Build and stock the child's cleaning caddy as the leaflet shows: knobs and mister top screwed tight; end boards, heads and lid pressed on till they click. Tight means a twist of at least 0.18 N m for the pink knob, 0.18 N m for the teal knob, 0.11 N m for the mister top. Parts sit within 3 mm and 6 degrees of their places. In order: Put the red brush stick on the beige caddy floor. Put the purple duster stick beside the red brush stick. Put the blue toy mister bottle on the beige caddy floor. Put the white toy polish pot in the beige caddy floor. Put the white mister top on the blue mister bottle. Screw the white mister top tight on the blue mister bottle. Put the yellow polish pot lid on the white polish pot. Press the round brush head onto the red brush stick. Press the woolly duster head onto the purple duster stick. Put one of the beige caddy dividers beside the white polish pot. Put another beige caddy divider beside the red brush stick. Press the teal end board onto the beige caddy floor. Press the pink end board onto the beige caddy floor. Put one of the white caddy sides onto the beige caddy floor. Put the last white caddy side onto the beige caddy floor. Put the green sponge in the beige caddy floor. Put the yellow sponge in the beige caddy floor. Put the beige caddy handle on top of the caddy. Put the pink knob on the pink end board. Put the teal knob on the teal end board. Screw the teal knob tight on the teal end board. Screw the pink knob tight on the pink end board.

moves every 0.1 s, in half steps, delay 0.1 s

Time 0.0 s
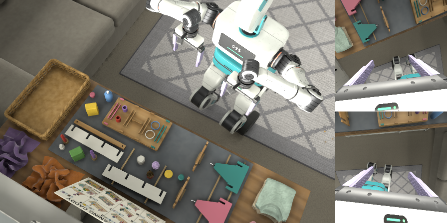C564 R534832484500600500426500567128e496799539 L584825418500600500426500567128e650792406

hold
R500496500 L500496500
R500482500e500482500 L500482500e500482500
R500466500e500464500 L500466500e500464500
R500454500e500456500 L500454500e500456500
R500448500e502454498 L500448500e498454502
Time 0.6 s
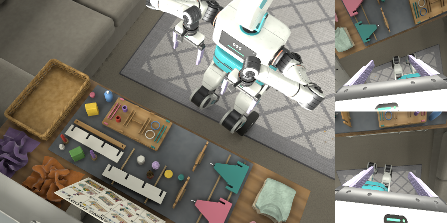C564 R534826484500600500426500567128e496795539 L584819418500600500426500567128e650788406

R500452500e502456498 L500452500e498456502
R500460500e500460500 L500460500e500460500
R500462500e500460500 L500462500e500460500
R500462500e500460500 L500462500e500460500
R500468500e498464502 L500470500e503464497
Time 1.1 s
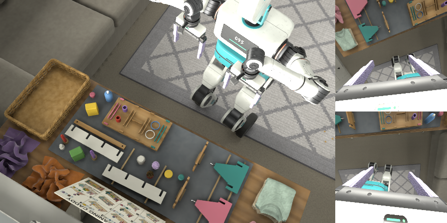C564 R534814484500600500426500567128e497783539 L584807418500600500426500567128e650776406

R500484500e498478502 L500484500e503478497
hold
hold
hold
hold
hold
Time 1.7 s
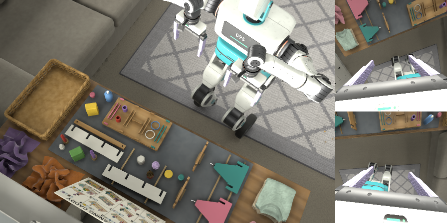C564 R534811484500600500426500567128e496778539 L584804418500600500426500567128e650771406

B501500496
B503500488
B505500477
B507500467
R500500502 L498500502 B509500457
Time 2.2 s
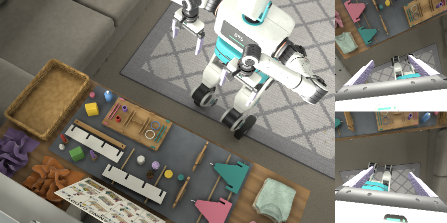C564 R531811487500600500429500570128e496778543 L578804418500600500429500571128e645771404

B511499448
B512499440
R498500502 L498500500 B513499434
B515499429
B516499426
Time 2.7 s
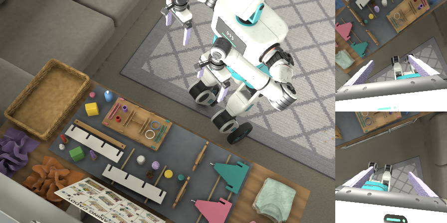C564 R520811504500600500447500585128e499778564 L551804426500600500447500585128e615771397

L498500502 B516499424
B516499423
B515499424
B515499427
B514499431
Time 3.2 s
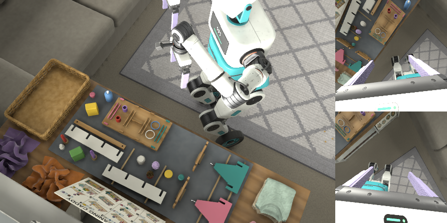C564 R513811525500600500471500596128e509778592 L521804442500600500471500596128e572770398

B513499437
B512499443
L502500498 B510500451
B508500460
B506500471
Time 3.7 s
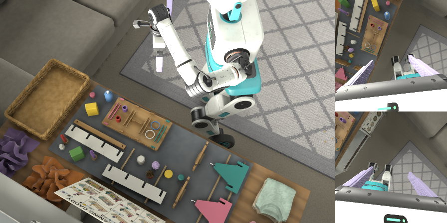C564 R511811547500600500496500600128e523778611 L499804464500600500496500600128e539771408

R500500498 B504500481
L500500498 B502500491
B506500498
B517500501
B531500501
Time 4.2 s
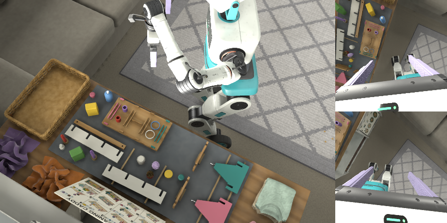C564 R510810551500600500500500600128e527778615 L494803468500600500501500600128e529771412

B543500500
B552500499
B558500499
B560500500
B558500500
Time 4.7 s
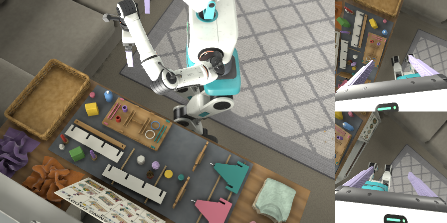C564 R483811551500600500500500600128e503778615 L467804469500600500501500600128e505771412

B554500500
B546500500
B535500500
B523500500
R504498499 B510500500
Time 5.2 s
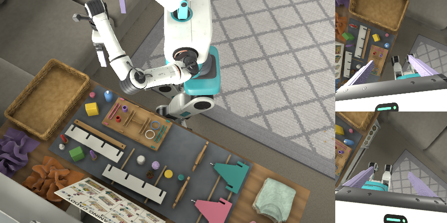C564 R457811551500600500500500600128e475778616 L441804469500600500501500600128e477771412

B502500504
B501500512
B503500521
L497502497 B506500530
B509500539
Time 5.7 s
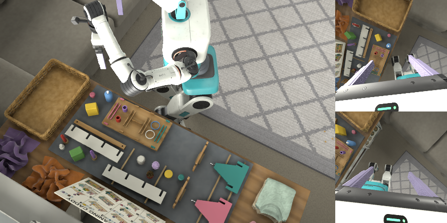C564 R453811547500600500496500600128e468778613 L441804464500600500496500600128e478771410

L500500498 B511500547
R498500498 L500500498 B512501554
B513501560
B514501566
B515501570
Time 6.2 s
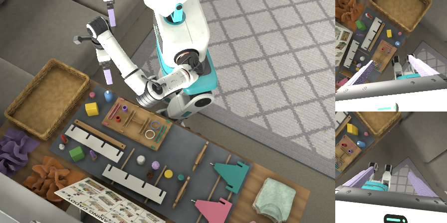C564 R443811530500600500478500598128e444778597 L446804446500600500478500598128e493771399

B516501574
B516501577
B516501579
B517501579
B517501579
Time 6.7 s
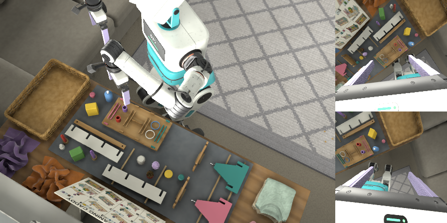C564 R433811496500600500448500586128e416778564 L462804418500600500448500586128e519771388

B516501577
L502500500 B516501575
B515501571
B514501566
B513501561
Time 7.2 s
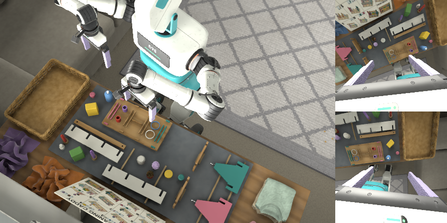C564 R433811465500600500426500567128e397778524 L484804398500600500426500567128e547771386

B511501555
B510501547
B508500539
L498500500 B507500532
B505500523
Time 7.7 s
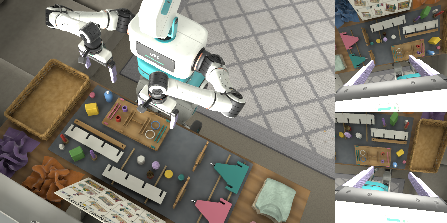C564 R439811445500600500415500552128e392778494 L501804389500600500415500552128e567771389

B503500513
R500500502 L498500502 B501500505
hold
hold
hold
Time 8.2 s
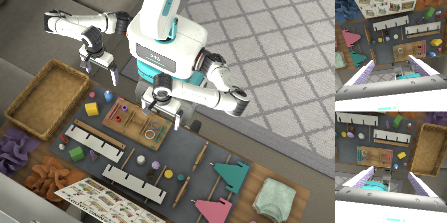C564 R440811441500600500413500549128e391778487 L504804388500600500413500549128e570771390

R497504497500500500460
R475524482500500500460e494498515
R451546462500500500460e491494529
R434560448500498500460e491494531
R425570442500498500460e492502519
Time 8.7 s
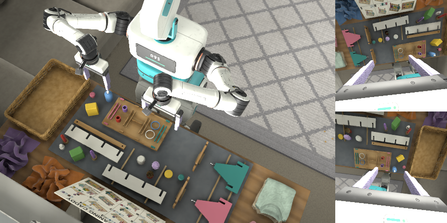C564 R433818436500600500413500549088e390777490 L504804388500600500413500549128e570771390

R422574439498498500460e489520502
R422576439498500502462e488536489
R422578439498500502500e490542481
R424578440e495538476
R424578440498498502500
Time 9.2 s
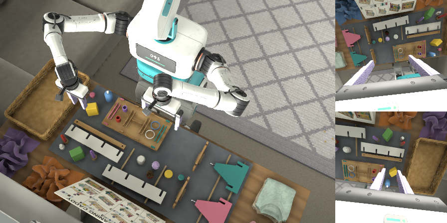C564 R411839419501600501412500548042e388784490 L504804387500600500413500549128e570771390

R424578440
R424580440500498502500
R427578440
R439570451
R455558463
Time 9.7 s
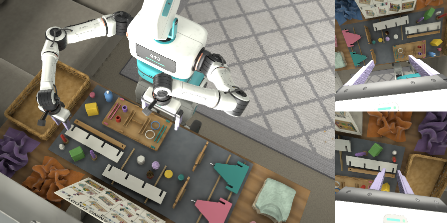C564 R390860404501600501411500546042e389795479 L504804387500600500413500549128e570771390

R474544478
R492534490
R499520496
hold
hold
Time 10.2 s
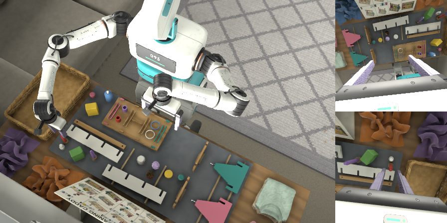C564 R385869400500600501411500546042e391801474 L504804387500600500413500549128e570771390

hold
hold
R500518498
R502538498498498500500
R502548498
R500548500
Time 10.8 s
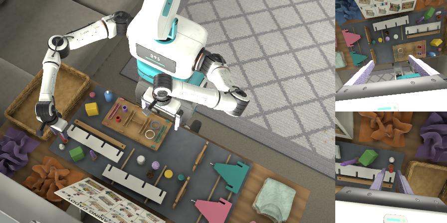C564 R386875399500600500411500546042e391802474 L504804387500600500413500549128e570771390

R500540500
R500530500
R500514500
R500504500
hold
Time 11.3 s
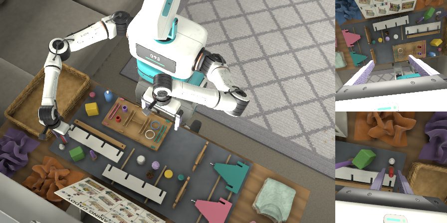C564 R386883399500600499411500546042e391807474 L504804387500600500413500549128e570771390

R500500500500500500465
hold
hold
hold
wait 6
R500476500
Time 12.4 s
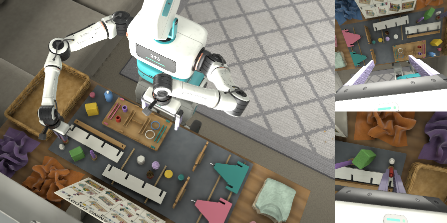C564 R386883399500600499411500546014e391807474 L504804387500600500413500549128e570771390

R500452500
R504450501
R513462505
R541474520
R571480532
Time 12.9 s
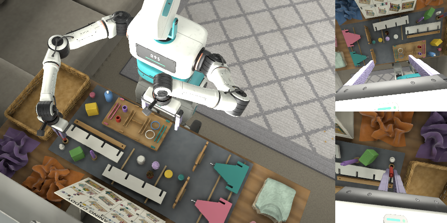C564 R387873400500600499411500546014e390803475 L504804387500600500413500549128e570771390

R593484542
R606486547
R614488550
R613490552
R613492552e505482497
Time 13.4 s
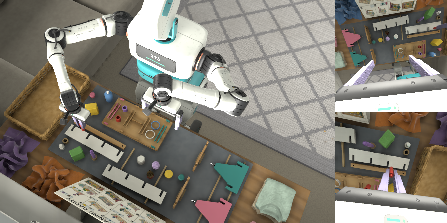C564 R413869411499600499411500546014e387799482 L504804387500600500413500549128e570771390

R614492550
R610494548
R600498545
R578504536
R552506524
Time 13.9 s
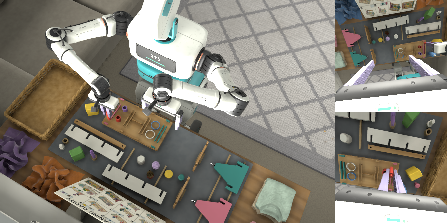C564 R442867425499600499411500546014e390795478 L504804387500600500413500549128e570771390

R526504510
R510502502
hold
hold
hold
R502516498
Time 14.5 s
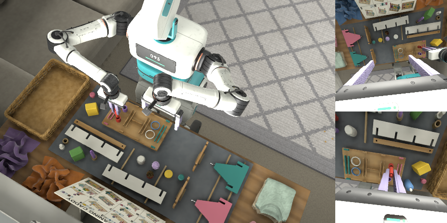C564 R450868428500600499411500546014e391795475 L504804387500600500413500549128e570771390

R502532498
R502538498
R502536500
R502530500e501508496
R500524500
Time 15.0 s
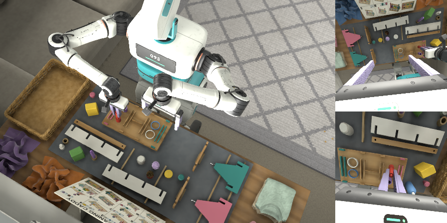C564 R450875427500600500411500546014e392799474 L504804387500600500413500549128e570771390

R500514500
hold
hold
R500502500500500500515
hold
hold
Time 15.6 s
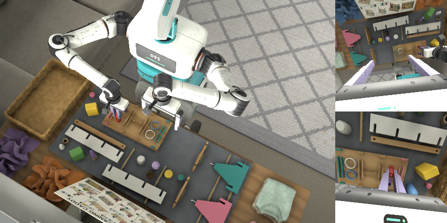C564 R450878427500600499411500546014e392799473 L504804388500600500413500549128e570771390

hold
hold
hold
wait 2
R495468493
R490436481500500500513
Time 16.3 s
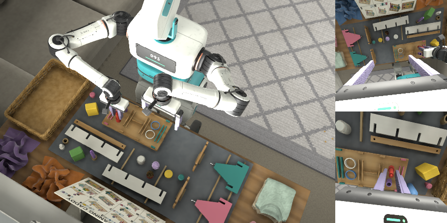C564 R450878427500600500411500546029e392799473 L504804387500600500413500549128e570771390

R480428461
R467440439
R454458416
R445474399
R440492392e535502455
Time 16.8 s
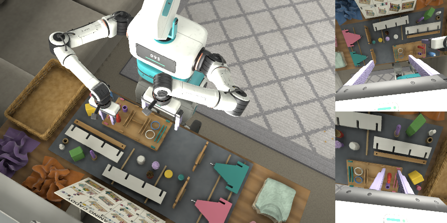C564 R441862411500600500411500546042e394794472 L504804388500600500413500549128e570771390

R441506390500502502500e542506450
R442516394
R446524402
R458526425
R472524453
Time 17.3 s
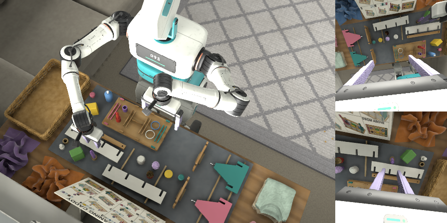C564 R426865383500600501411500546042e407797457 L504804387500600500413500549128e570771390

R485514476
hold
hold
hold
hold
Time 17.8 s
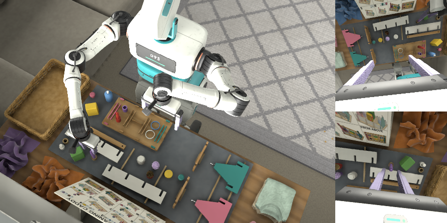C564 R423867379500600500411500546042e412800453 L504804388500600500413500549128e570771390

R500520498
R499540496500500498500
R498550498
R500548498
R502540500
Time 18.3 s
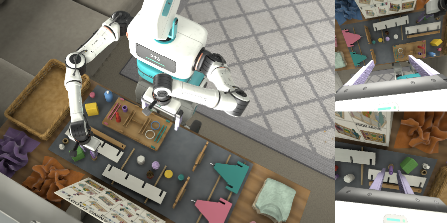C564 R423875378500600500411500546042e412804452 L504804387500600500413500549128e570771390

R500528500
R498514500
R500504500
hold
R500500500500500500464
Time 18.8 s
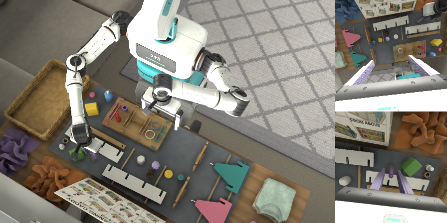C564 R423881378500600500411500546042e411807452 L504804387500600500413500549128e570771390

hold
hold
hold
hold
hold
hold
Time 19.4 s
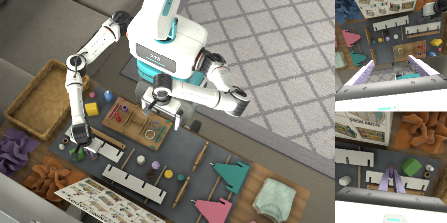C564 R423881378500600500411500546014e411807452 L504804387500600500413500549128e570771390

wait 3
R500474500
R500448500
R503444507
R510454519
R526450549
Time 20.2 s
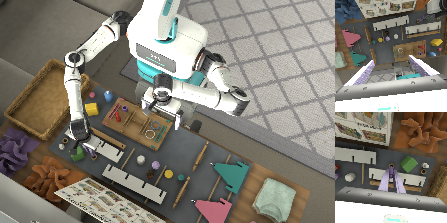C564 R423872379500600500411500546014e411803453 L504804387500600500413500549128e570771390

R542442577
R550438595e450454558
R556440605
R559446610
R559454612
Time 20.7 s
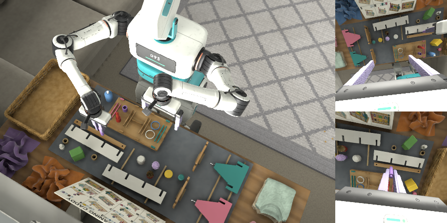C564 R436855402500600499411500546014e399792466 L504804387500600500413500549128e570771390

R560462614
R562474615e483474539
R558496607e489480530
R550518594e492494519
R537544570e490512508
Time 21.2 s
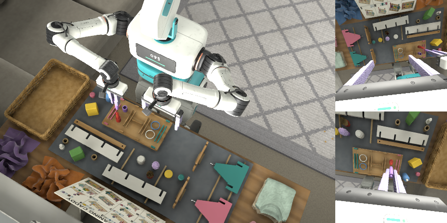C564 R452849433499600499411500546014e393785478 L504804388500600500413500549128e570771390

R526566547e492522498
R517572526
R508564510
R502538502
hold
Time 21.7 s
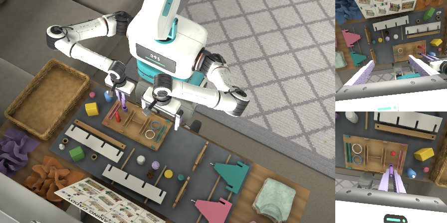C564 R457865442500600500411500546014e391790477 L504804387500600500413500549128e570771390

hold
hold
hold
R502516500
R502532500
R502536500
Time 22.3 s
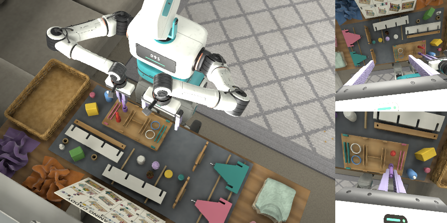C564 R457868442500600500411500546014e391792477 L504804388500600500413500549128e570771390

R500534500
R500530500
R500524500
R500514500
hold
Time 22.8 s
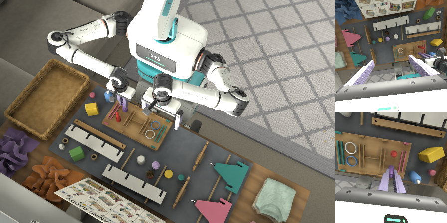C564 R457876442500600500411500546014e391797475 L504804387500600500413500549128e570771390

hold
R500502500500500500515
hold
hold
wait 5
R500470500
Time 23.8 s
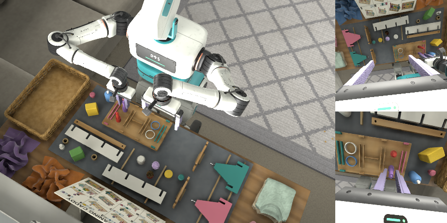C564 R457876442500600500411500546029e391797475 L504804387500600500413500549128e570771390

R497440503500500500537
R488428509e493458529
R477432519
R464452531
R452476540
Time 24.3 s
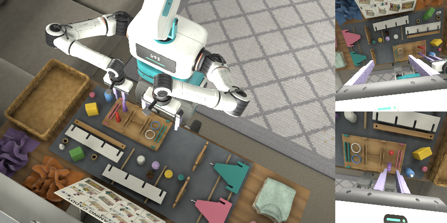C564 R456864443500600500411500546029e389789481 L504804387500600500413500549128e570771390

R439506552
R431530558
R439542552e473532590
R456542539
R477538521
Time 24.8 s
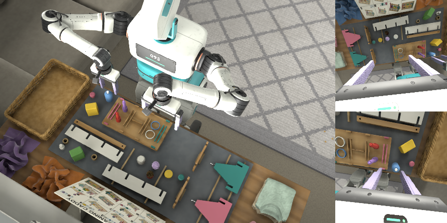C564 R439865458501600500411501546066e380796505 L504804388500600500413500549128e570771390

R490534508
R496520499
hold
R502500500
hold
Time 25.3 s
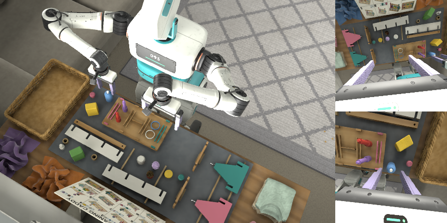C564 R435872460500600500411500546066e379800510 L504804387500600500413500549128e570771390

R500500500
hold
hold
R500522500
R498544500
R498552500
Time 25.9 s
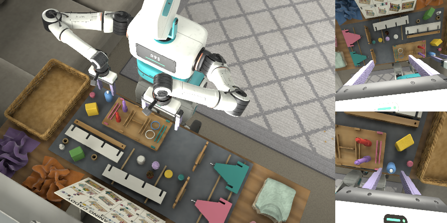C564 R436875461500600500411500546066e379800510 L504804387500600500413500549128e570771390

R500552500498502502500
R500544498
R500532500
R500516500500500500500
R500504500
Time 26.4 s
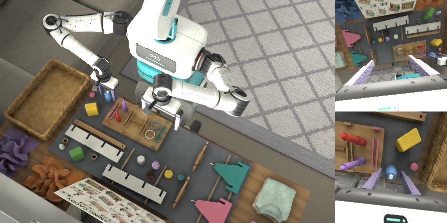C564 R435887460500600500412500547066e379807508 L504804387500600500413500549128e570771390

hold
R500500500500500500461
hold
hold
hold
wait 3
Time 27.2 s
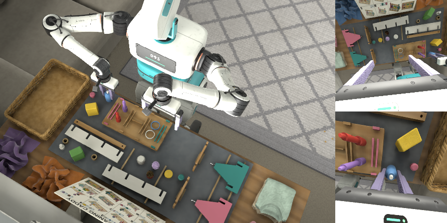C564 R435887460500600500412500547039e379807508 L504804387500600500413500549128e570771390

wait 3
R500470500
R502434498e501466506
R512406492e506448491
R526390483e511440470
R546392469e522434437
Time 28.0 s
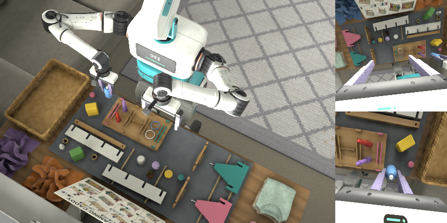C564 R437871459499600499412500547039e379800508 L504804388500600500413500549128e570771390

R565404457e534430415
R584426445
R597448436
R604472431
R608492430e584472394
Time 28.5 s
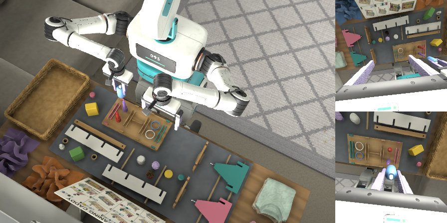C564 R458850445499600500412499547039e391783483 L504804387500600500413500549128e570771390

R608514430e590484402
R604530431e590500410
R599550434e588518420
R592566439e584532429
R573582451e570540444
